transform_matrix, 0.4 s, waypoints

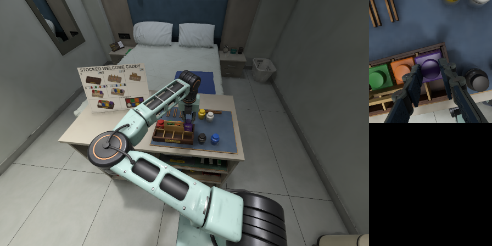R 500 182 910, 18 1 -98, 1 -100 0, 30. Base. Camera -3 144 1479, 64 8 -76, 12 -99 0
matrix: 0.984 0.012 0.179 0.500 0.012 -1.000 0.006 0.182 0.179 -0.004 -0.984 0.910; gripper: 0.030
base: 0.000 0.000 0.000

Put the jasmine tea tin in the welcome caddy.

matrix: 0.984 0.012 0.180 0.501 0.012 -1.000 0.006 0.181 0.180 -0.004 -0.984 0.900; gripper: 0.000
